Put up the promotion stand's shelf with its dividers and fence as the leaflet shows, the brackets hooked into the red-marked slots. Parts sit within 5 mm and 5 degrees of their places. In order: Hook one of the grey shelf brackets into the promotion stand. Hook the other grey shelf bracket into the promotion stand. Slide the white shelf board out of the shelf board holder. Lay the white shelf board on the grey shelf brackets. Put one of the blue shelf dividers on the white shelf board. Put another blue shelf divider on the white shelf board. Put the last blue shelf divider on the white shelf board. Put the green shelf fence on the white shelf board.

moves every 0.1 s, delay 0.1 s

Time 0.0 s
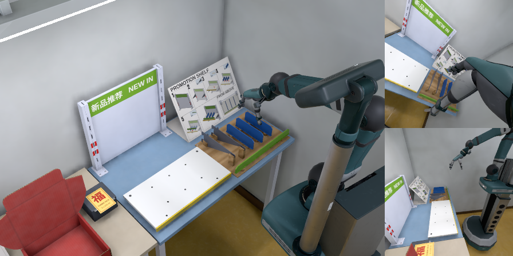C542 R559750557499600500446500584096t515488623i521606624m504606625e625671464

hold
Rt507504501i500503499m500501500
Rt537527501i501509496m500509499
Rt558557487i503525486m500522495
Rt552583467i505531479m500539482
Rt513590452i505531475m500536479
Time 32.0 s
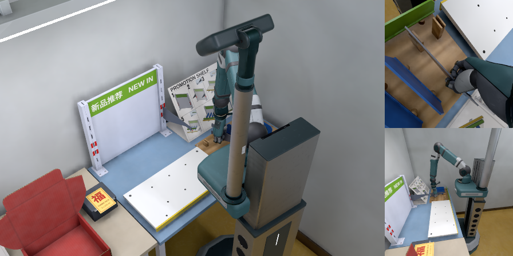C542 R544846630539580546448560439000t519559615i523562591m505563596e543703598

R500483499
R500490500t501506495
R500495501
R500498500
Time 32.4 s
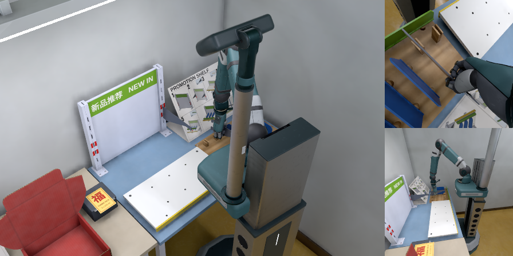C542 R544838630539580546448560439000t518559615i523562591m505564595e544697593

Rt501507495
Rt501508494
R500499500t502509494
hold
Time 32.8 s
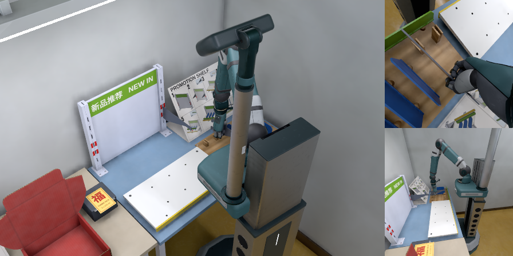C542 R544838630539580546448560439000t518559614i523561591m505564595e544697593

hold
R499496492499500500500
R497491481498502500500
R492486467498503499500
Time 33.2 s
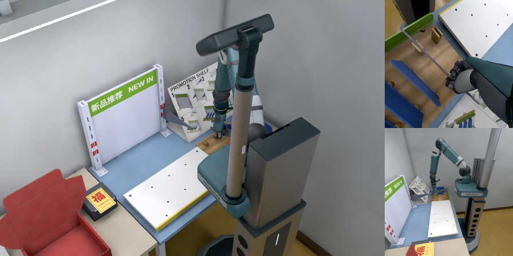C542 R544837628539580545448560439000t519559614i523561591m505564595e544697593

R486483457497504499500
R473484451
R461487450498502499500
R453489449499501499500
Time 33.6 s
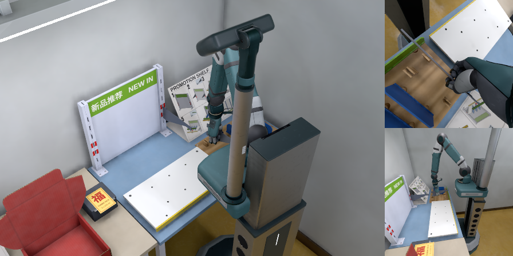C542 R533830607543581541446559440000t519559614i523561591m505564595e536688580

R450491451500500499500
R447492455500500499500
R445493460500500499500
R440495467
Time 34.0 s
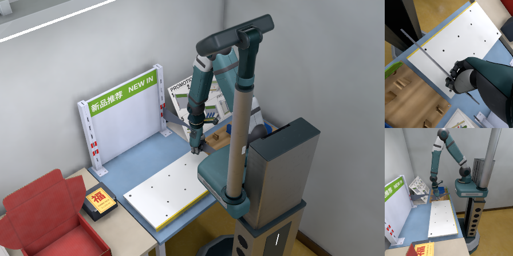C542 R511827588544580541447560440000t519559614i523561591m505564595e523685566

R437497473501500499500
R434498478
R433498480
R432497480
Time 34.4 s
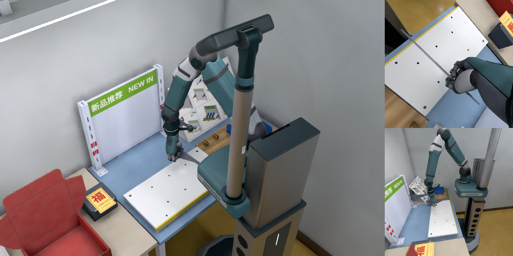C542 R488826578545579542448561440000t519559614i523561591m505564595e513687558

R431497480
R431498480501500501500
R431498481
R432498480
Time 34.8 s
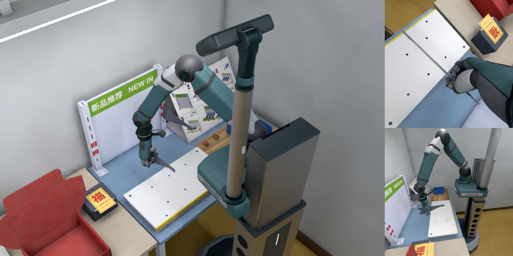C542 R460825569545578542448562441000t519559614i523561591m505564595e501694551

R432498481
R432498484500500500500
R434498490
R441499501500500501500
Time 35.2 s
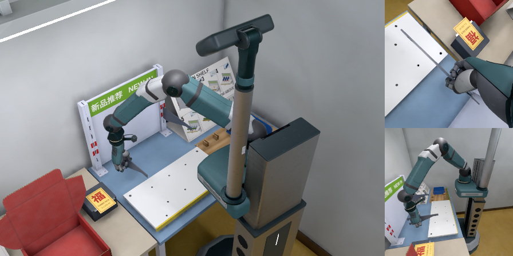C542 R429824561546578543449563441000t519559614i523561591m505564595e487711545

R450499512
R465499515
R479499513
R489499508
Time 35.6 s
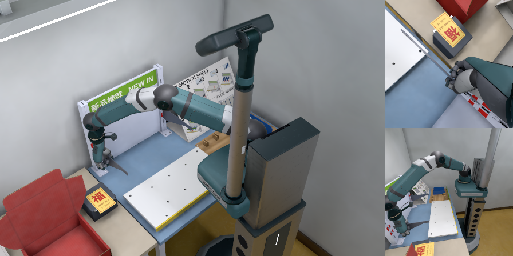C542 R415824565546578543448562442000t519559614i523561591m505564595e481723547

R495499504
hold
hold
R500499500
hold
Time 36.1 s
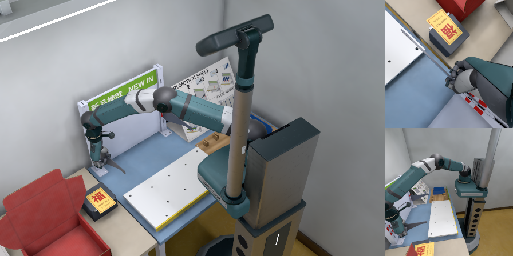C542 R413824566545578543448562442000t519559614i523561591m505564595e480727548

hold
R498499503
R496498506500501500500
R495498508
R494499507
R494499507
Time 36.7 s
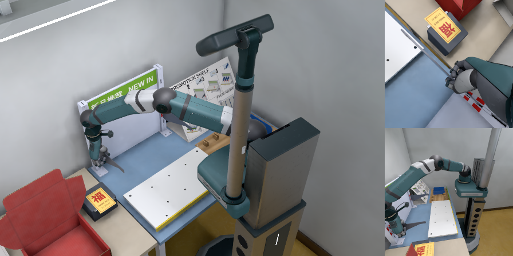C542 R411823568546578542447562442000t519559614i523561591m505564595e479729549

R494499507
R495500507
R495500506
R495500505
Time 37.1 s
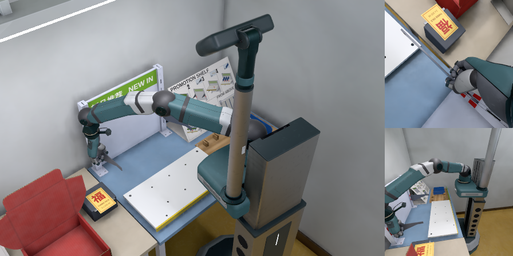C542 R409823571546578542447562442000t519559614i523561591m505564595e478733550

R496500504
R498502502
R499503502
R499505502500501501500
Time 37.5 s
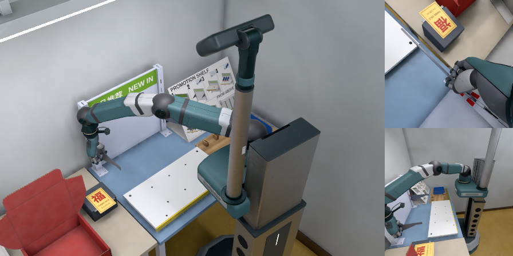C542 R407824572546578543448562442000t520559614i523562591m505564595e478736551

R500505501
R500505501500500502500
R500505501
R500504500
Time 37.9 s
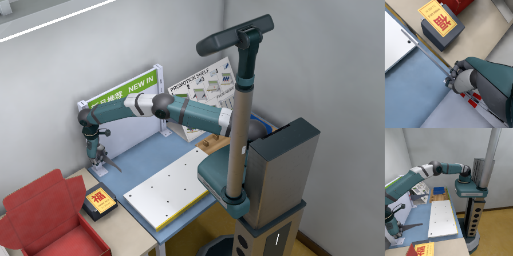C542 R407826573545579543447562442000t520559614i523562591m505564595e478736551

hold
hold
hold
hold
Rt508475511m500499500
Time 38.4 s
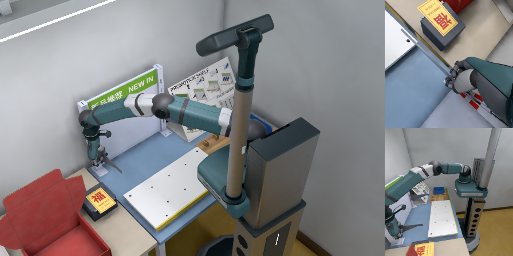C542 R407827573544579543446561442000t520559614i523562591m505564595e478736551

Rt508473509
Rt509469508
R501501500t503476503i500501499m500501500
Rt496476501
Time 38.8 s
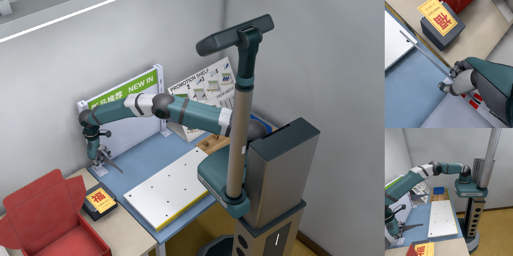C542 R407827573544579543446561442011t527535623i522561592m505563595e478736551

Rt493476500
hold
Rt496490499
hold
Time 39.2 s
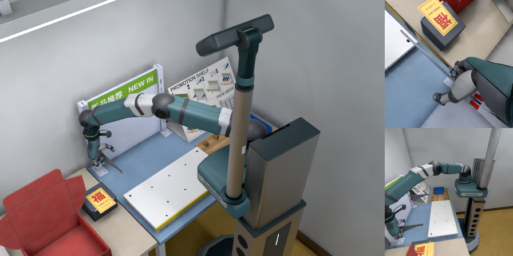C542 R407827573544579543446561442039t523508624i522562591m505564595e478736551

Rt498499500
Rt496500500
Rt495500500
R500498500t496499500
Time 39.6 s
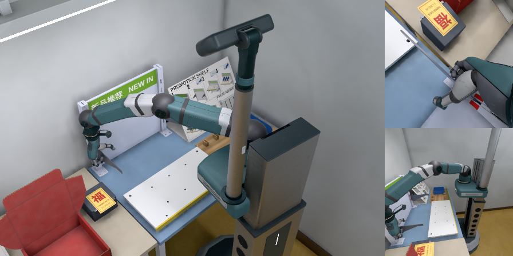C542 R407827573544579543446561442043t519504624i522562591m505564595e478736551

R499492499500500501500t497496500
R498482498
R500469499500501502500t499499500
R505460500501503502500t499500500
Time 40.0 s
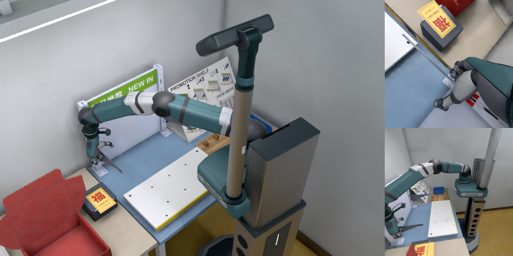C542 R407822572543579543445561442047t515501624i522562591m505564595e478734550

R524467503500510502500t499497500
R543482505500518501500t499497500
R555495506500523500500t500499500
R557500506500525499500
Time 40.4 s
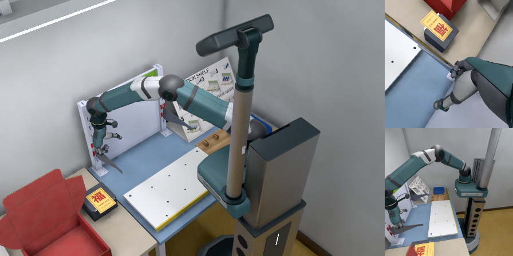C542 R419812573548580535434560454049t514499624i522562591m505564595e486715551

R556505506500526499500t500497500
R554509505500528499500t500498500
R549516503500529499500t500501500
R544523502500531500500t500503500
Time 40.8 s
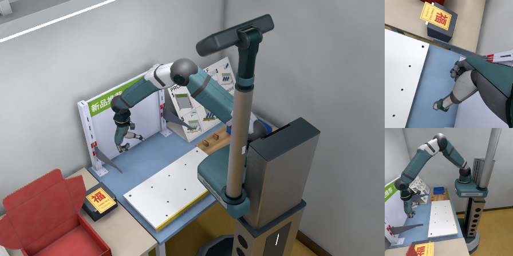C542 R442814575558580514422560482050t514497624i522562591m505564595e497700553

R538531501500532500500t499498500
R534535499500532500500t499498500
R531536499500532500500t500501500
R530535499500532500500t501503500
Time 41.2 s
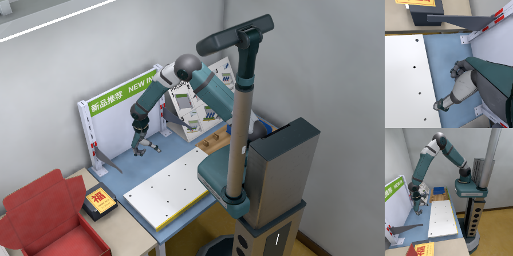C542 R457827574558580487422559518050t513497624i522562591m505564595e500698557

R528532499500529500500t500498500
R523527499500524500500t500498500
R516519500500517500500t500501500
R510512500500511500500
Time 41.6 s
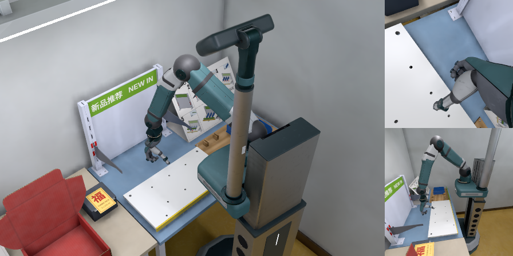C542 R468840573548580464435560548050t514498624i522562591m505564595e499702563

R505507500500506500500t500498499
R502503500t500498500
Rt500499500
R500500500500500500500t500498500
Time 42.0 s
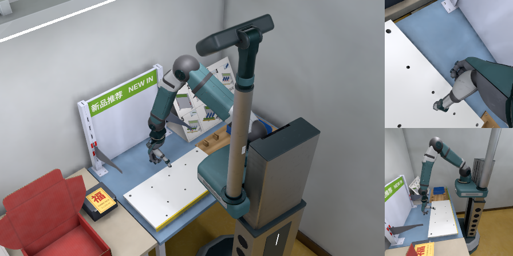C542 R469842573546580462438560551050t514498624i522562591m505564595e499703564

Rt500499500
Rt500503500
Rt500506500
hold
Rt500497499
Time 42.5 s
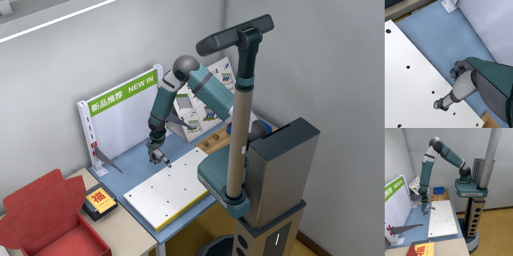C542 R469842573546580462438560551047t514501624i522562591m505564595e499703564

Rt500496500
R500501500t500499500
R501508500t500504500
R501517500t500504500
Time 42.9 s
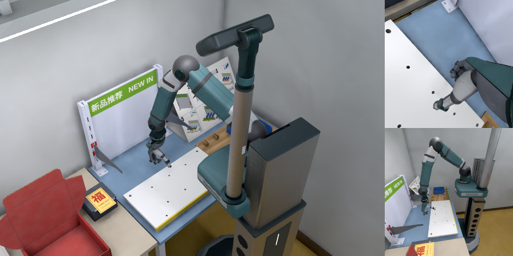C542 R469843573546580462438560551049t514499624i522562591m505564595e498703564

R502526500t500497500
R503529499t500496500
R506521496t500499500
R508510492
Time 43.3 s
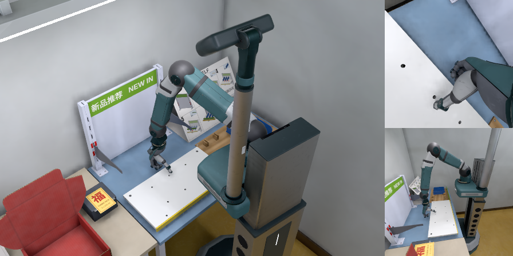C542 R471854572546580462438560551049t514498624i522562591m505564595e494712566

R511503488t499498499
R512501487t500498500
R515500485t500499500m500499500
R517500483t500497500
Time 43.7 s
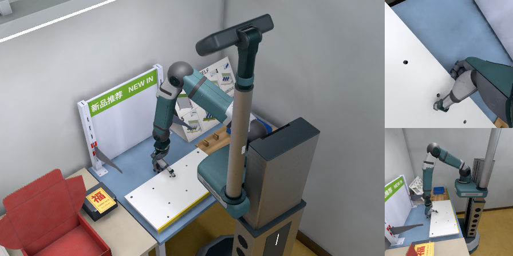C542 R474854568546580462438560551051t514497624i522562590m505565595e493711565

R517501483t500499500
R516501483t500503500
R516500484
R515500485t500499500
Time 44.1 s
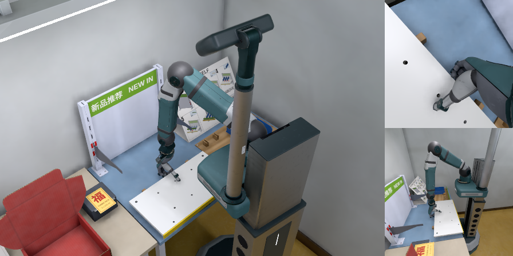C542 R481855561546580462438560551048t514500625i522562590m505564595e493709562

R509498491t500499500
R503495497t500501500
R500483501
R500473502500504500500t500498499
